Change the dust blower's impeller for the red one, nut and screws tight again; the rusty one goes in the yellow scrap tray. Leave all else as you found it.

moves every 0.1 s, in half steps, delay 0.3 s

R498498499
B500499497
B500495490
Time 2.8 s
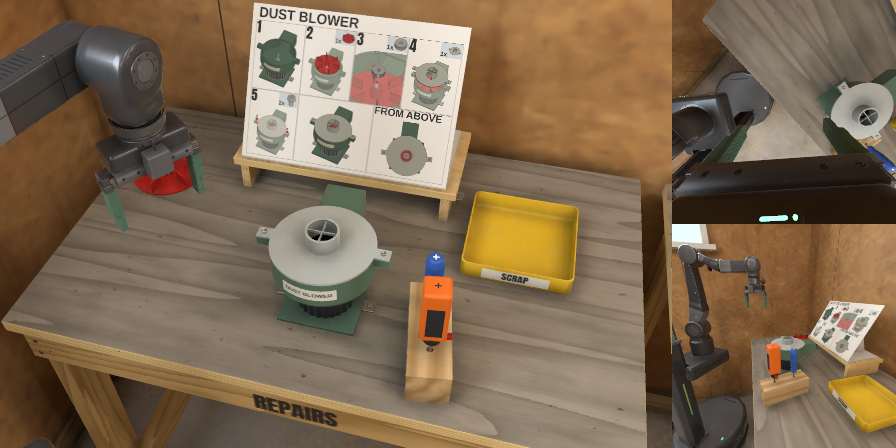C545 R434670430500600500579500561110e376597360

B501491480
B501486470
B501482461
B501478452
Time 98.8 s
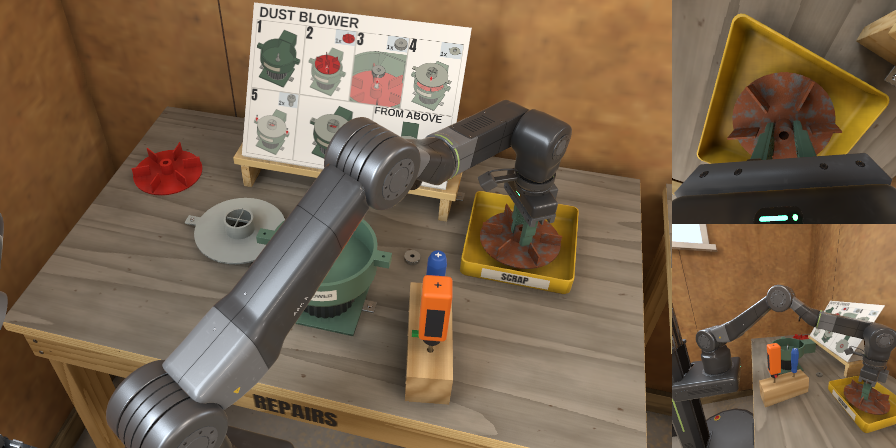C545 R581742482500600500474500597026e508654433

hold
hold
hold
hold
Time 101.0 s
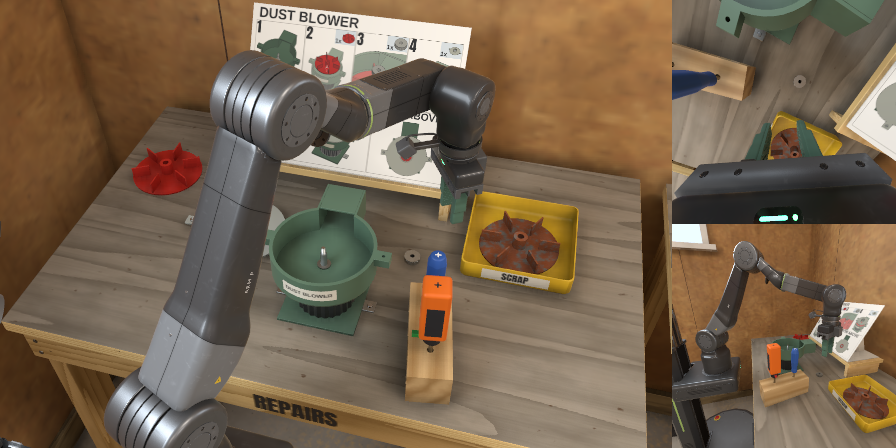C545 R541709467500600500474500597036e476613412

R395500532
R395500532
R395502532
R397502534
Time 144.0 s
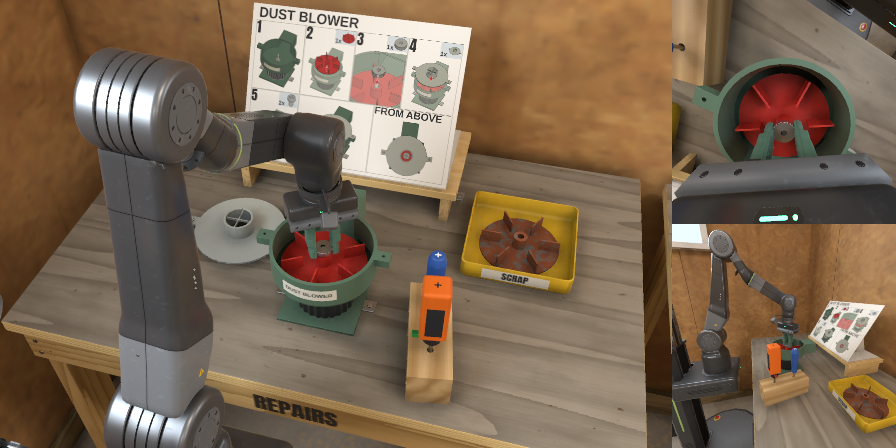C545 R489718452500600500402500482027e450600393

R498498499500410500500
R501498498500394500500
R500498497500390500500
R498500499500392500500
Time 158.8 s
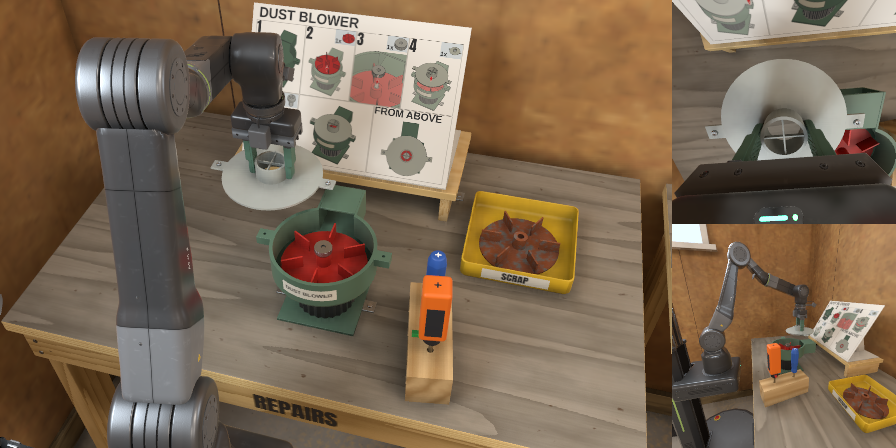C545 R468705488500600500596500473058e444605408

R549492410
R546496413
R541502422
R527514449
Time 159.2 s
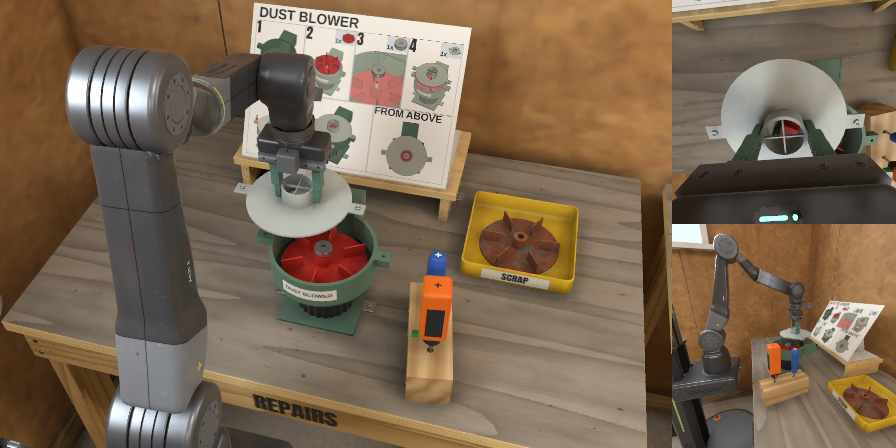C545 R480703469500600501596500473058e446600395

R512524476
R502516491
hold
hold
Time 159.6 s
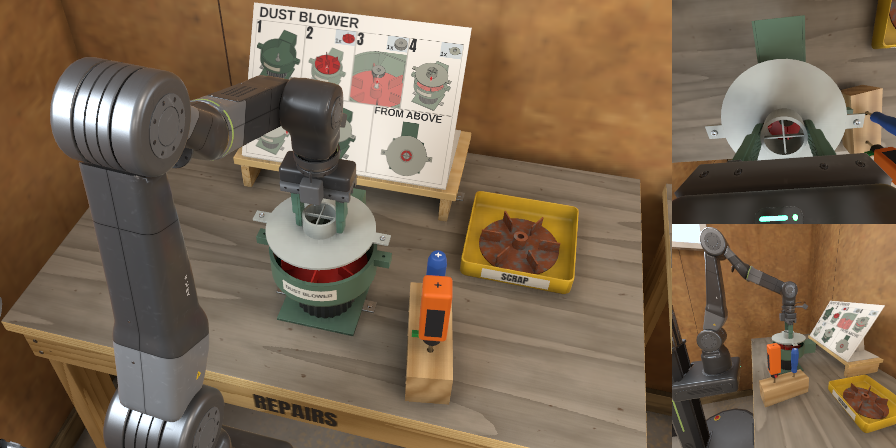C545 R489704454500600501596500473058e447598386

hold
hold
hold
hold
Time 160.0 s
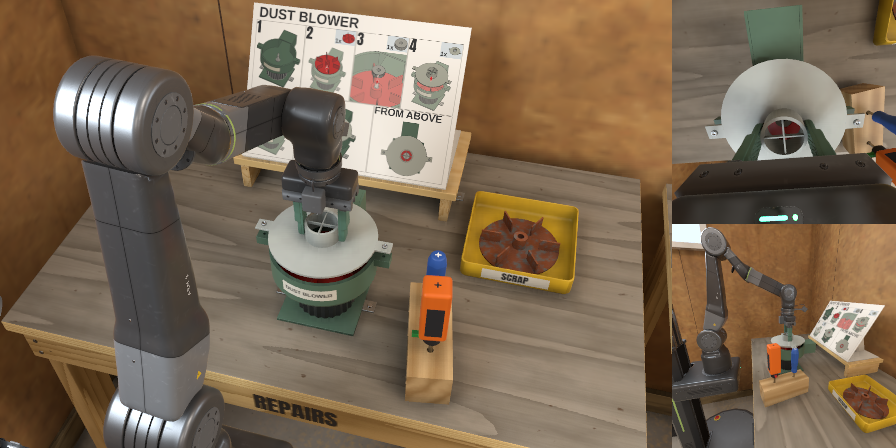C545 R489707453500600500596500473058e447598387

hold
hold
R498498499
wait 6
R498506499
R497512500500502500500
R497516500
R498514499500500500500
R500510497
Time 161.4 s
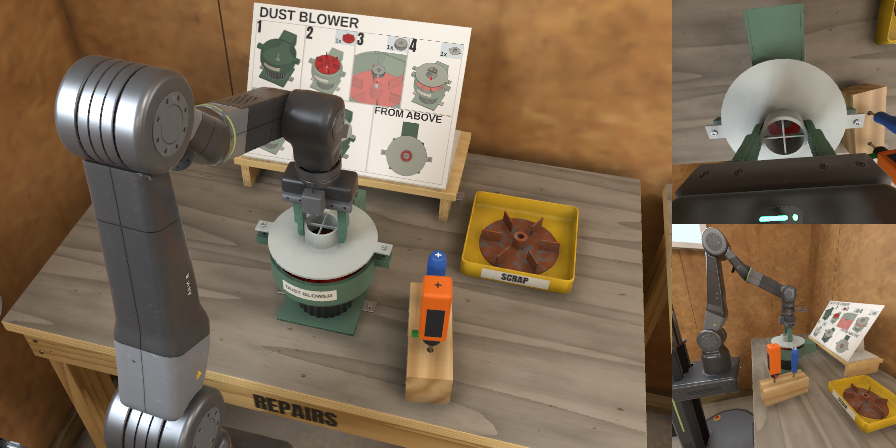C545 R489708453500600500596500472058e448598387

R498504499
R498502499
hold
hold
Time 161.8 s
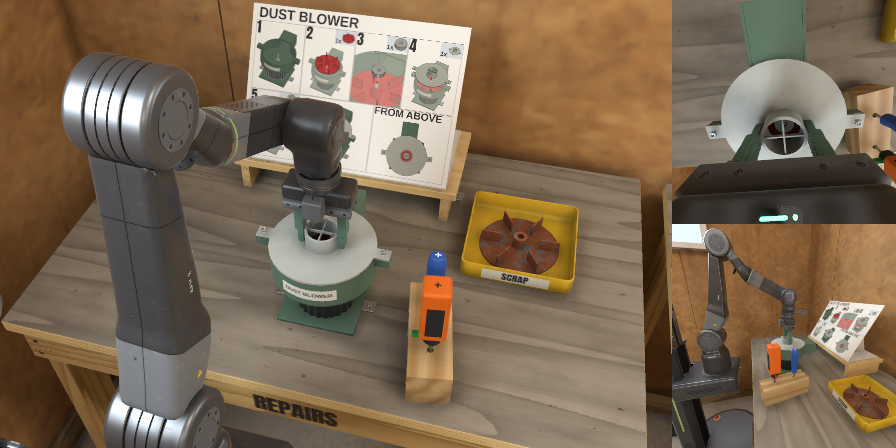C545 R489712453500600500596500472058e448599389

R500498500
hold
hold
hold
R498500499500500500516
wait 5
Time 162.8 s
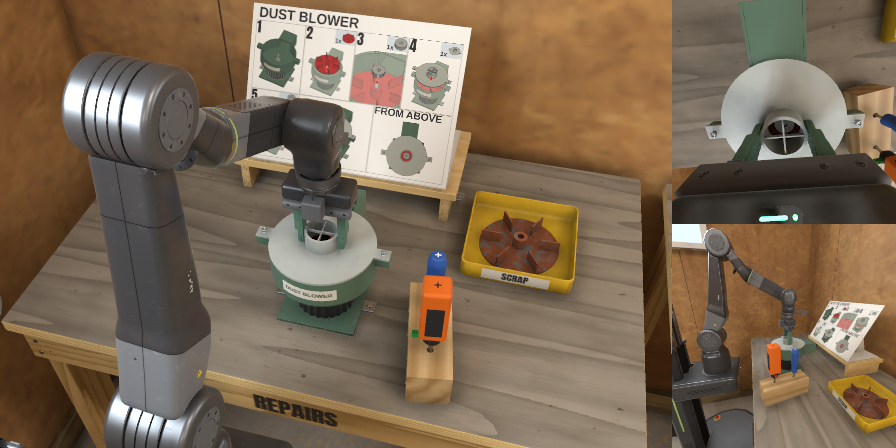C545 R489712453500600500596500472066e448599390

R498492499
R498476499
R500460497500504500500
R504450493500512500500
R512448486500522500500
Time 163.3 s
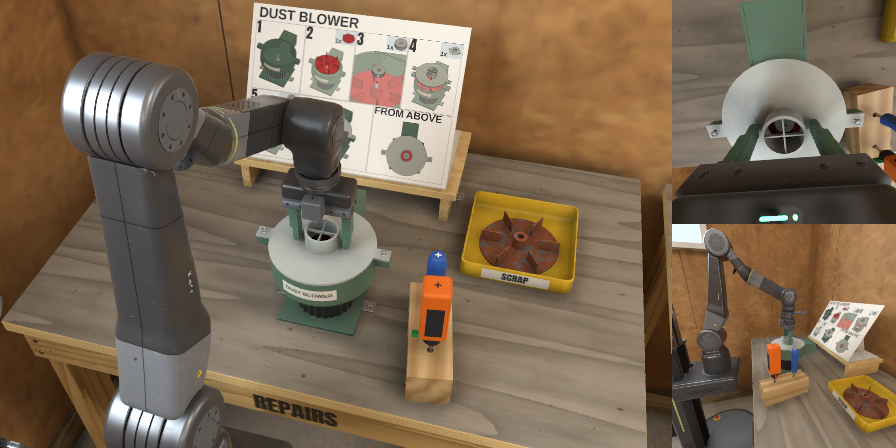C545 R489710453500600500596500472074e448599389

R520456475500530500500
R530470467500534500494
R535478461500536500500
R537482458500536500500
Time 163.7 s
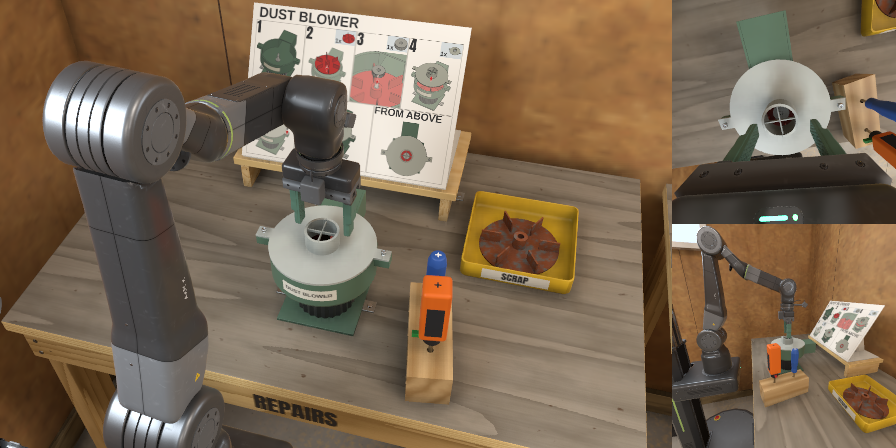C545 R491700451500600500592500461074e446598383

R537482458500536500500
R536482460498536499500
R536482460498536499500
R536484460500536500500
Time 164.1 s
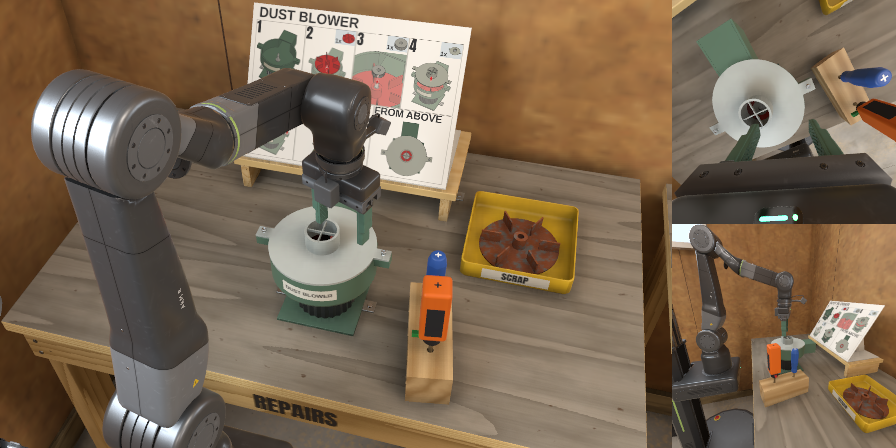C545 R499695442500600501578501437068e446597378

R536484460500536500500
R536482460498536499500
R536482460498536499500
R536484460500538500500
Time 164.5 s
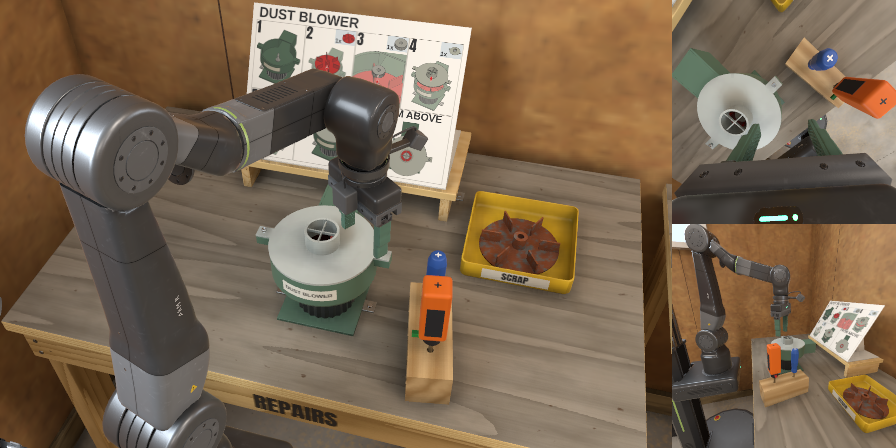C545 R507691433500600501557501418068e445596374

R537484458500538500500
R537482458500536500500
R536482460498536499500
R535488461498536499500
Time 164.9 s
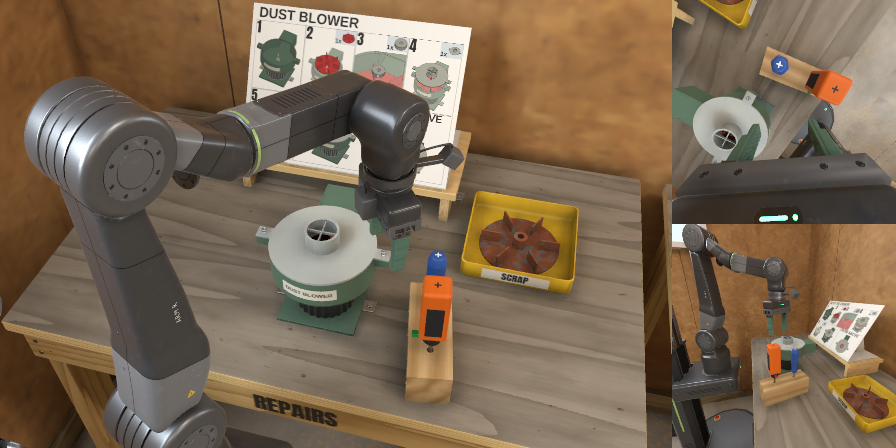C545 R515688424500600501531501405068e446596373

R534498463500534500500
R527506468500530500500
R515514482498522499500
R505516494498514499500
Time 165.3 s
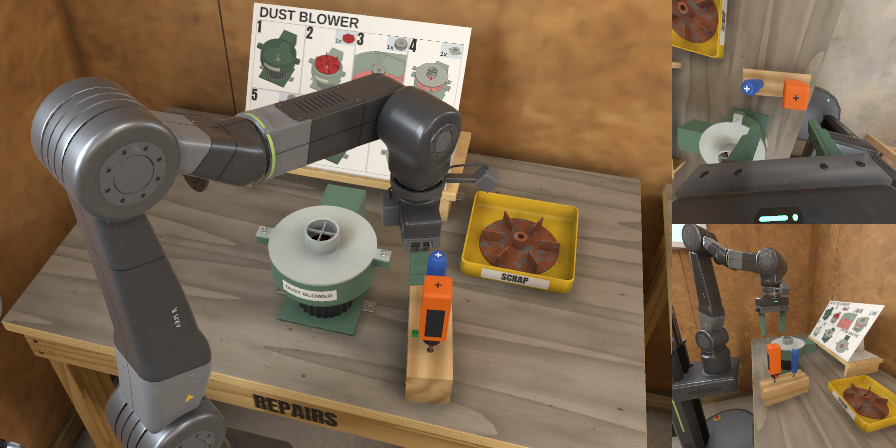C545 R523685415500600501504501400068e447596372

hold
hold
hold
hold
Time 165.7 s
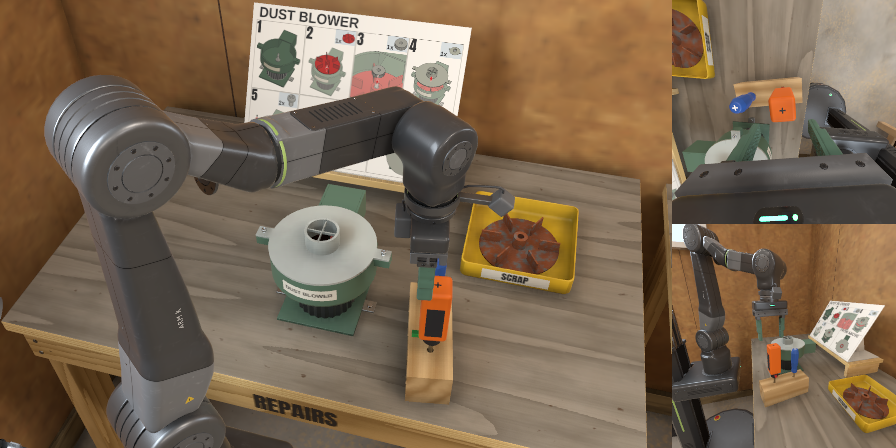C545 R527688412500600500489500401068e449597373

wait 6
R510506498
R521514497499500502500
R523514498
R518512500
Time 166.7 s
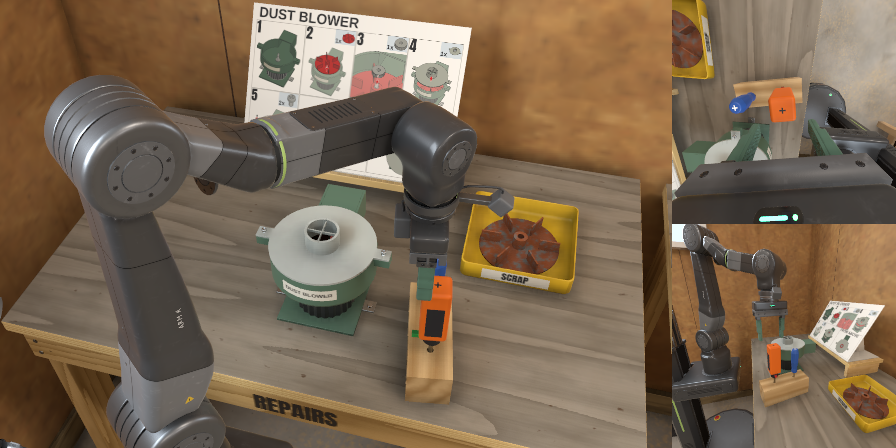C545 R527688412500600500489500401068e449597373

R508522499
R501536498
R498542499
R497546500
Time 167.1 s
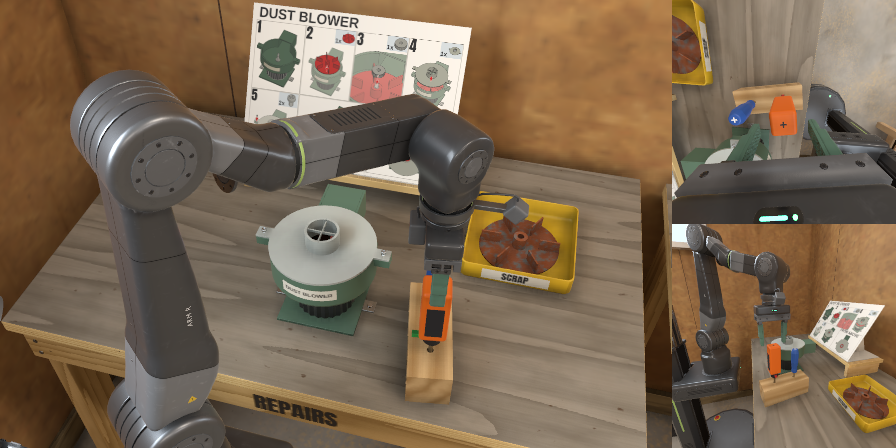C545 R531691411499600500489500401068e453597376

R497550500
R497550500
R500542500
R500532500
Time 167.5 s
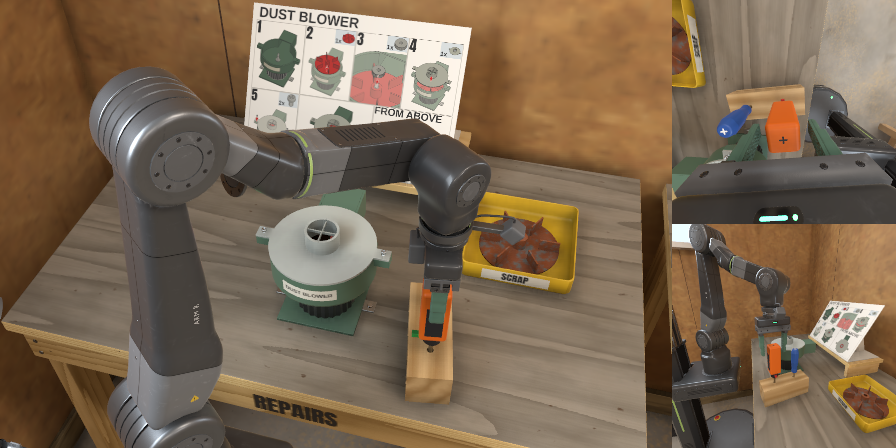C545 R531701411499600499489499401068e457598378

R497516500
R496506499
hold
R500498500500500500460
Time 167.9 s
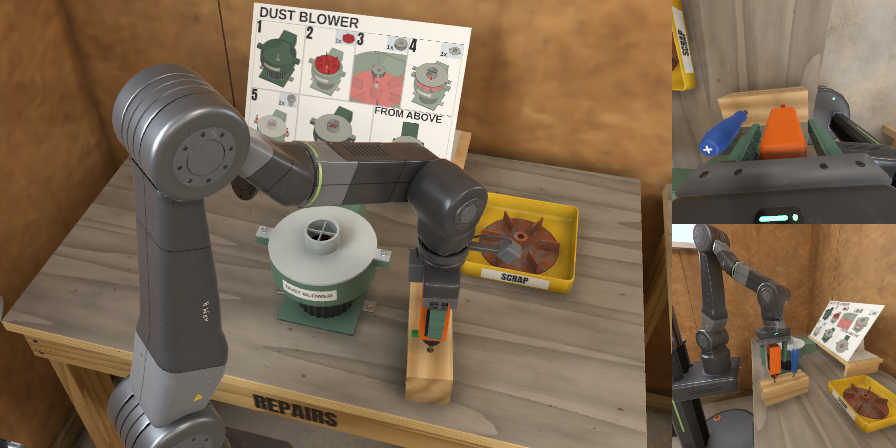C545 R532710411499600499489499401068e461599381

R500498500500500500460
R497498500500500500460
R497500500500500500460
R498500499500500500460
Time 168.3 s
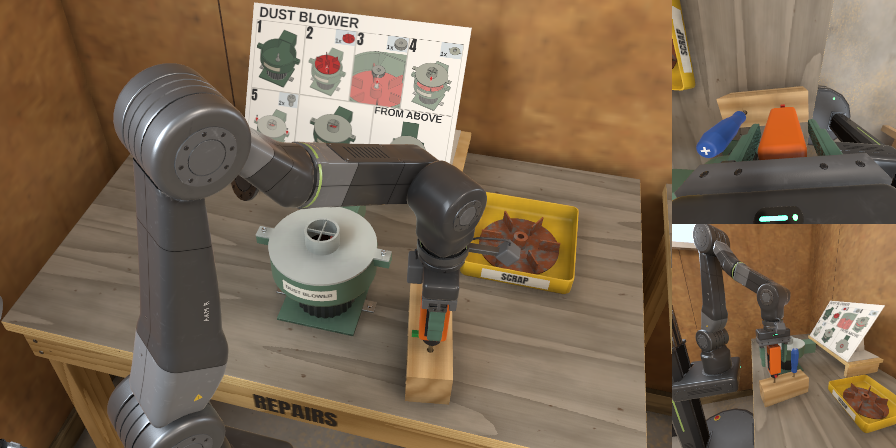C545 R532710411499600499489499401068e461599382

R498500499500500500490
R498500499500500500490
R497500500500500500490
hold
hold
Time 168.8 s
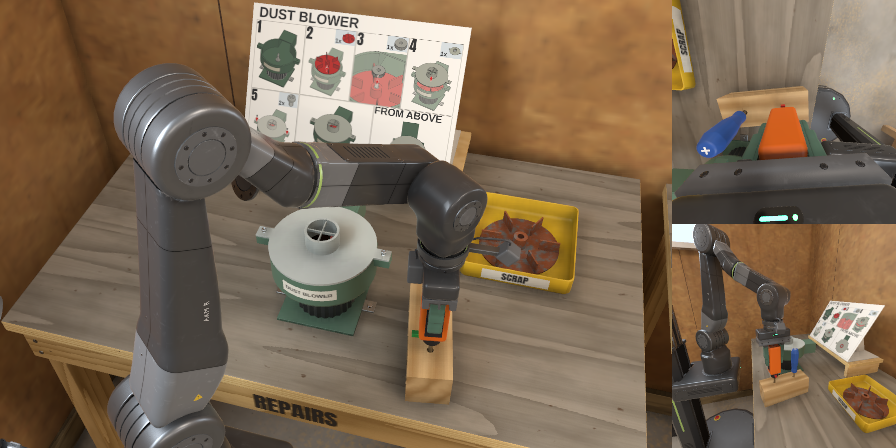C545 R531710411499600500489500401042e461599382

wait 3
R498480499
R498458499
R498438499
R499426502
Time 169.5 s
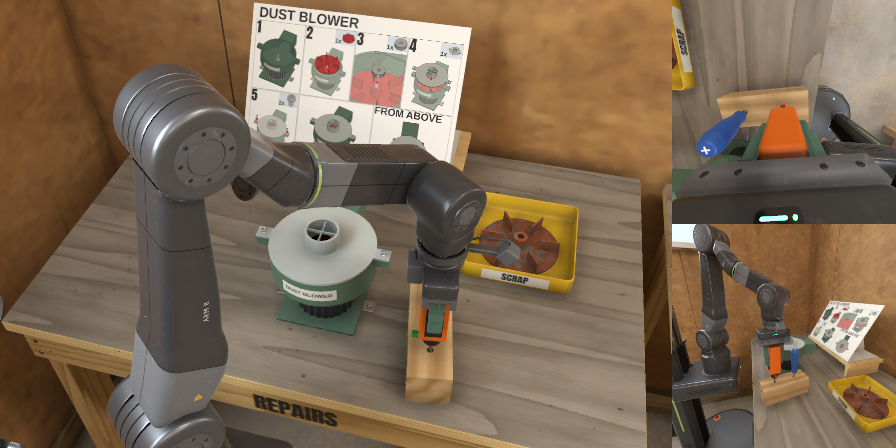C545 R531710411499600500489500401042e461599382

R502428501500494500500
R506438505500486500500
R523460514500476500500
R540482523500466500500
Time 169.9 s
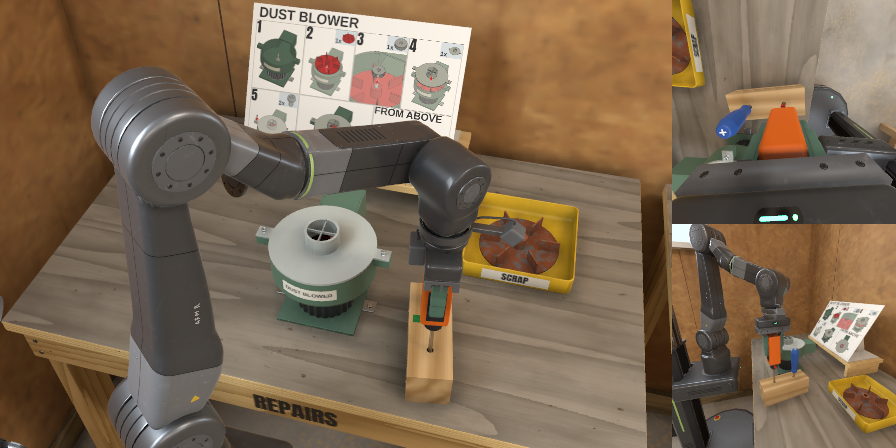C545 R531698411499600500489500401042e456598378

R550498531500462500500
R549506535500464500500
R542510540501464498500
R538512545501464498500
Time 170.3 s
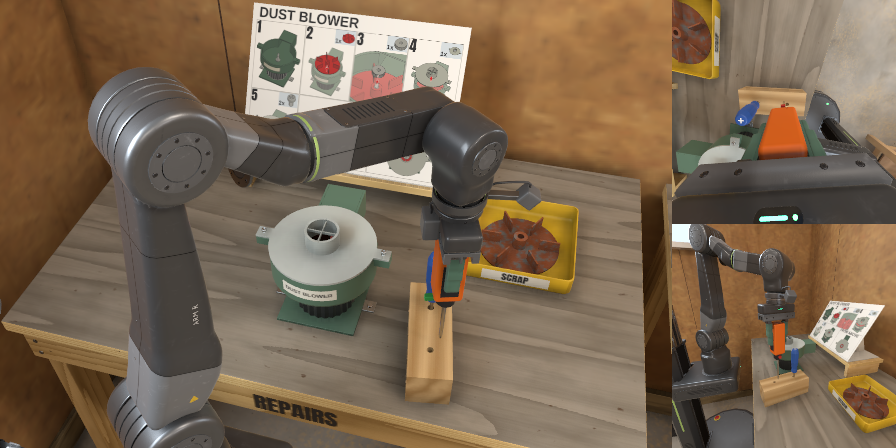C545 R537689414499600500507500400042e458598379

R530512548500464497500
R525514552500464500500
R516514555500464500500
R510516557500462500500
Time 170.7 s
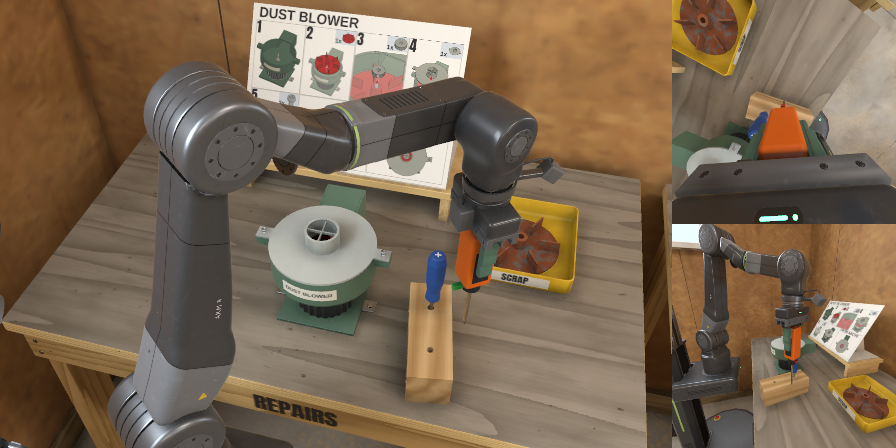C545 R547692423499600500535500406042e468602387

R500516557501462498500
R491514555501464498500
R479514553500464500500
R471514551500464500500
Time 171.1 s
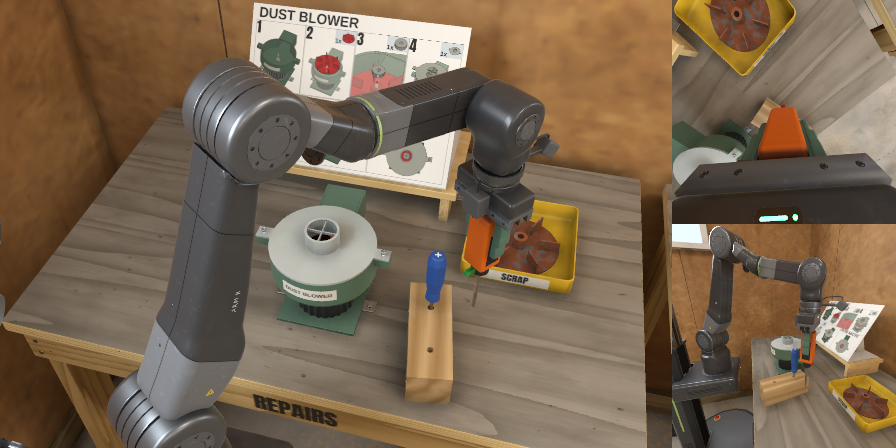C545 R552696436499600499560500420042e475606395

R460514542502464501500
R452510533502464501500
R445506525501464498500
R441506521501466498500
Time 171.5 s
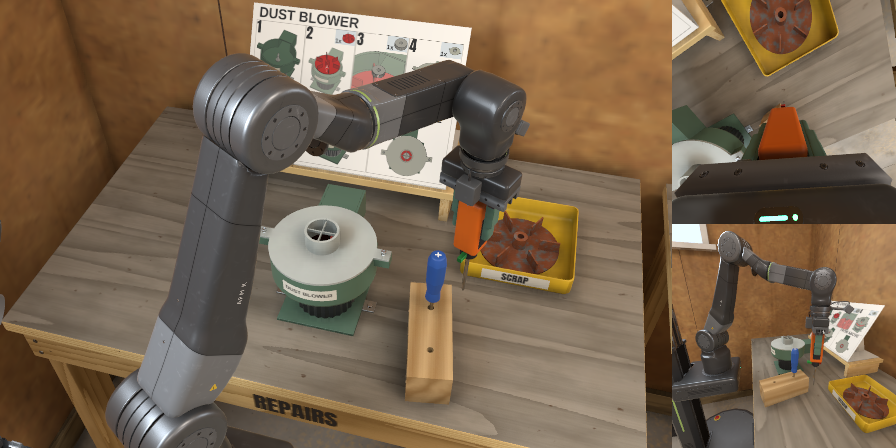C545 R548700448500600499580499440042e476608401

R438504516500472500500
R437500513500482500500
R434498510500492500500
R434496507
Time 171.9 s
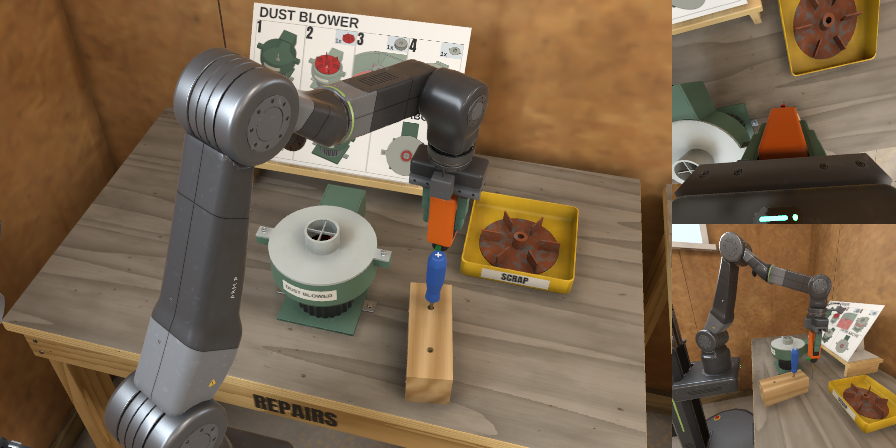C545 R537703454500600499593500464042e470607402

R450496497
R468496489
R481496482
R490496481
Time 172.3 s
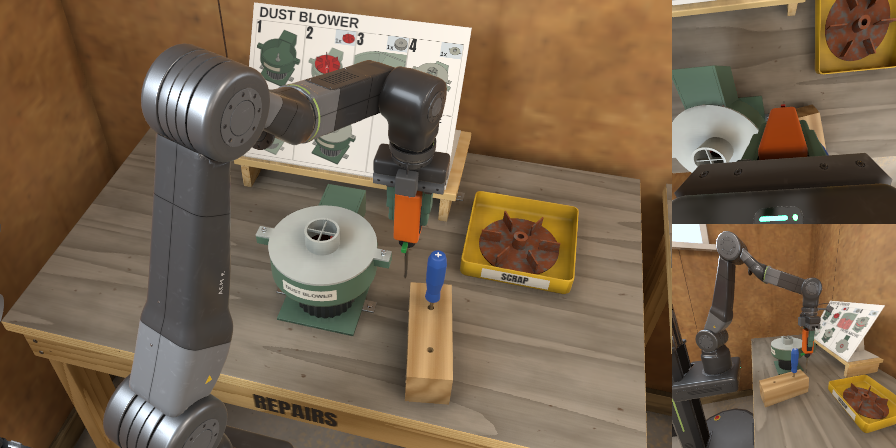C545 R523703457500600499596499472042e463604400

R496496486
R498498490499500502500
hold
hold
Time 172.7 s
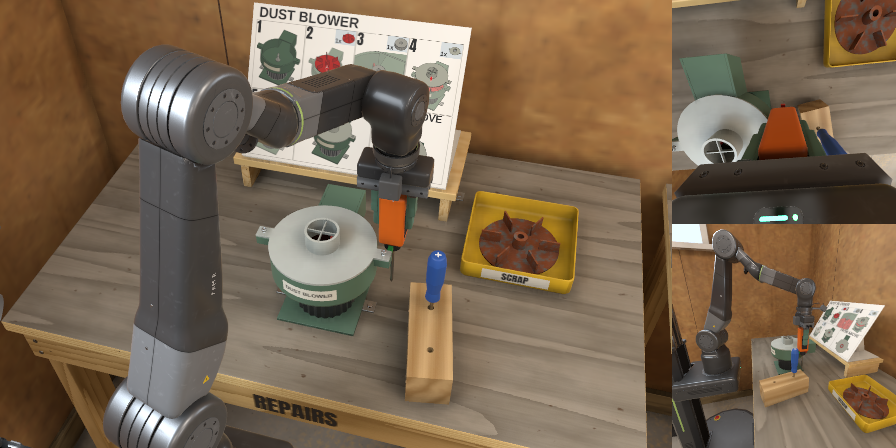C545 R518703455501600500596499472042e460602396

R499482504
R501464508
R501438506
R499414502
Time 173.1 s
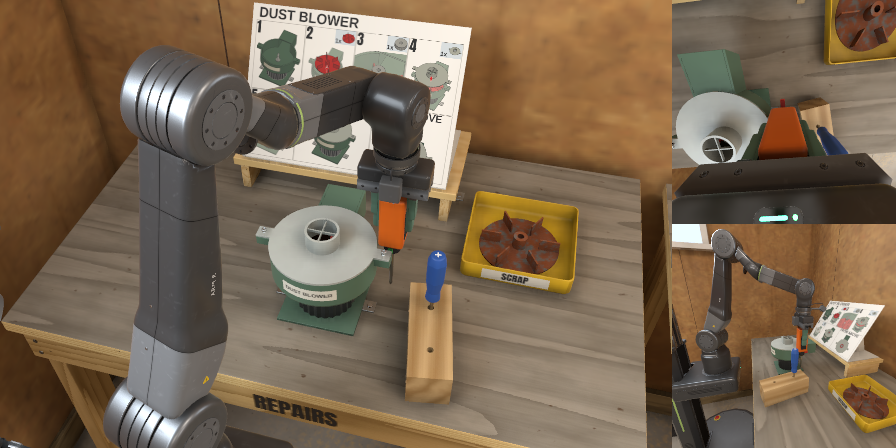C545 R518703454500600499596500472042e460602396

R498398499
R497396495
R489412478
R481436461
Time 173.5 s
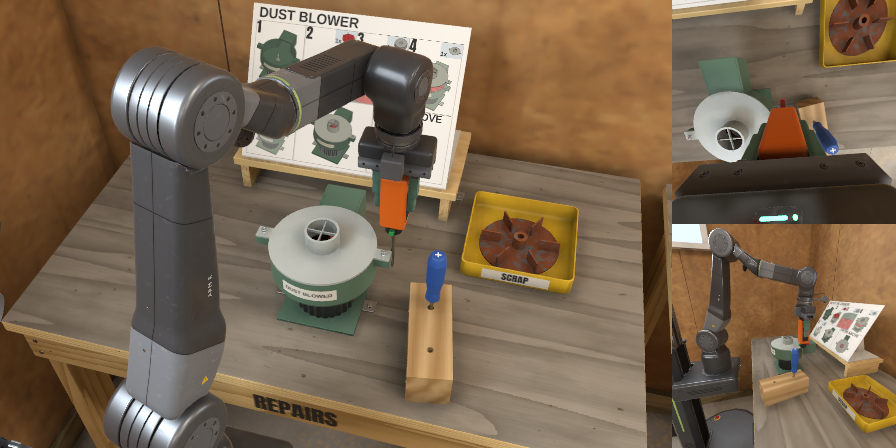C545 R519691455500600499596500472042e458601393

R480466455
R482490462
R488500480
R495500493
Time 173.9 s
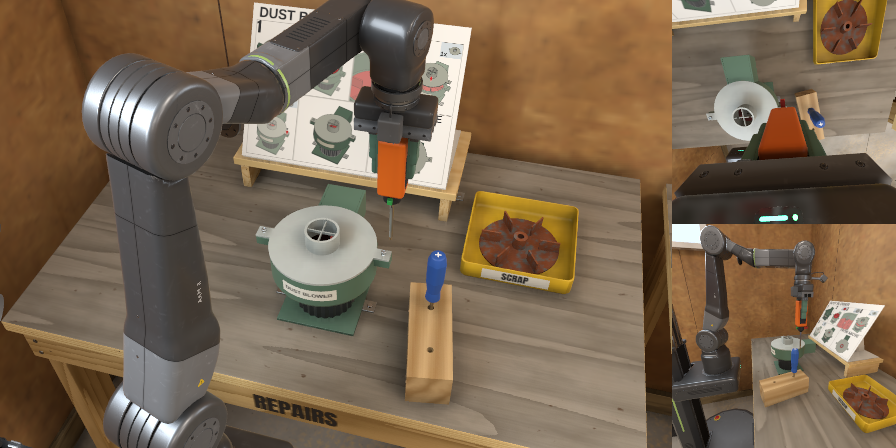C545 R517672451500600499596500472042e453599386

R498498499
hold
hold
hold
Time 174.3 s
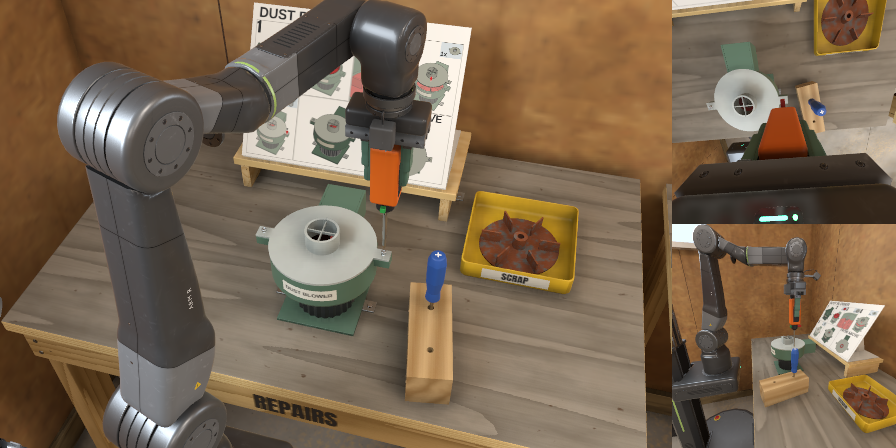C545 R514672446500600499596500472042e450598381

hold
R497502500
R497508500
R497510497
R497510497
R498512499
R498516499
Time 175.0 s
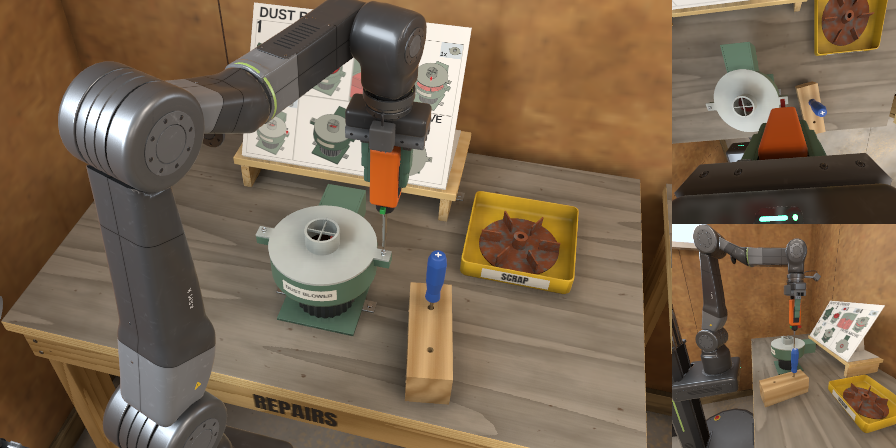C545 R514673446500600499596500472042e450598382

hold
R499516502
R499518502
hold
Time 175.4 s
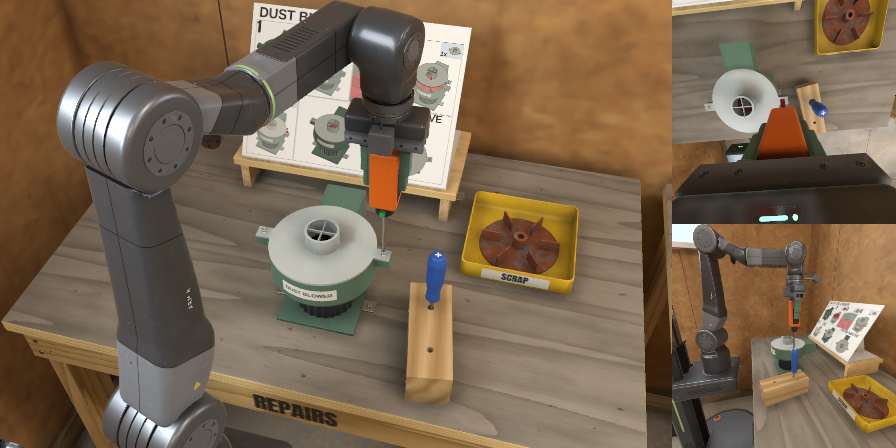C545 R514674445500600500596500472042e450597381

hold
hold
hold
R500518500
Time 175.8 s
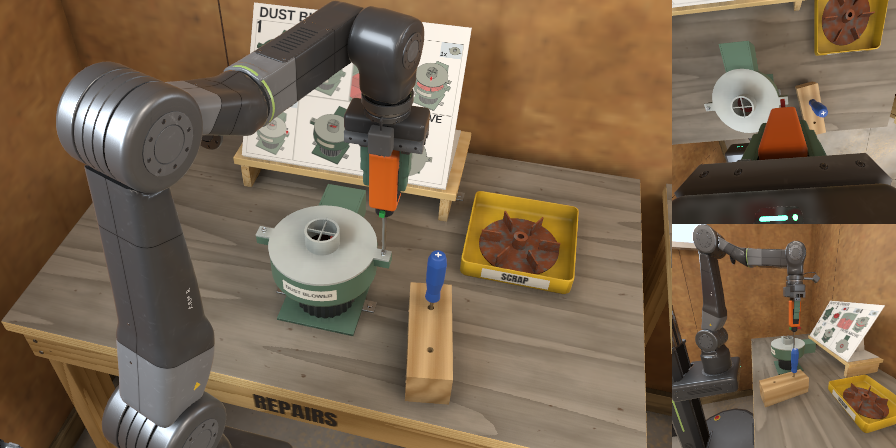C545 R514674446500600500596499472042e450598382

hold
hold
R499518502
hold
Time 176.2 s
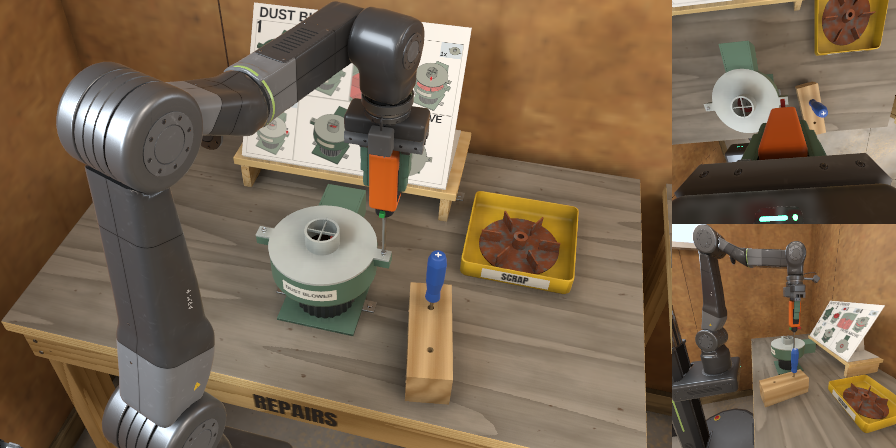C545 R514674446500600500596500472042e450598382

hold
hold
R500518500
hold
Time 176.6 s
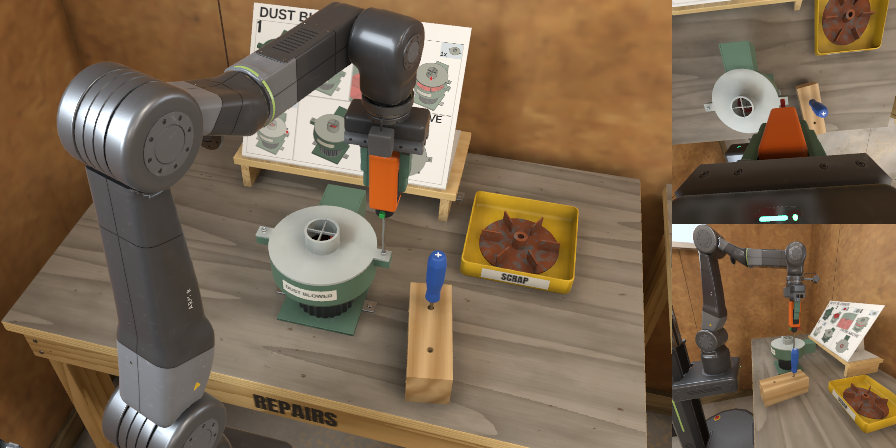C545 R514674446500600500596500472042e450598382

hold
R499518502
hold
hold
